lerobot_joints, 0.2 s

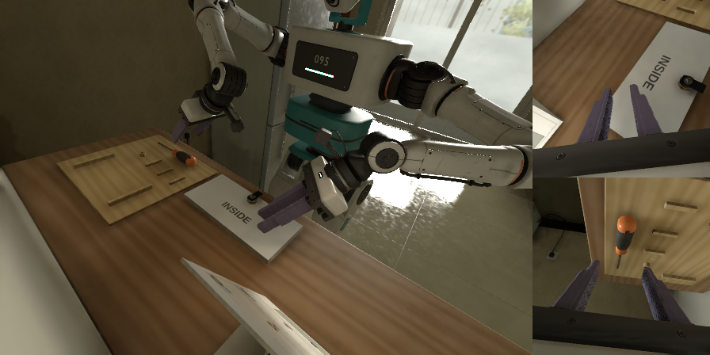R joints 113 8 -123 92 -83 100 -24, 468 -193 115, 9 -66 -74, 99 13 1, 68. L joints 66 71 -76 123 -110 43 12, 494 180 78, 51 -48 -71, -69 -73 0, 29. Torso joints 304. Base. Camera 773 419 438, -61 -55 -57, -72 68 11
{"right_j1.pos": 113.4, "right_j2.pos": 8.3, "right_j3.pos": -123.3, "right_j4.pos": 92.1, "right_j5.pos": -82.9, "right_j6.pos": 100.1, "right_j7.pos": -23.7, "right_grip.pos": 53, "left_j1.pos": 65.6, "left_j2.pos": 70.7, "left_j3.pos": -75.8, "left_j4.pos": 123.1, "left_j5.pos": -109.7, "left_j6.pos": 42.9, "left_j7.pos": 12.1, "left_grip.pos": 23, "t1.pos": 303.6, "forward.pos": 0.0, "left.pos": 0.0, "turn_left.pos": 0.0}

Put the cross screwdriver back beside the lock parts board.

{"right_j1.pos": 115.0, "right_j2.pos": 7.7, "right_j3.pos": -121.9, "right_j4.pos": 91.2, "right_j5.pos": -81.3, "right_j6.pos": 102.0, "right_j7.pos": -24.7, "right_grip.pos": 53, "left_j1.pos": 68.0, "left_j2.pos": 74.7, "left_j3.pos": -73.3, "left_j4.pos": 126.2, "left_j5.pos": -104.1, "left_j6.pos": 45.6, "left_j7.pos": 10.0, "left_grip.pos": 45, "t1.pos": 303.5, "forward.pos": 0.0, "left.pos": 0.0, "turn_left.pos": 0.0}
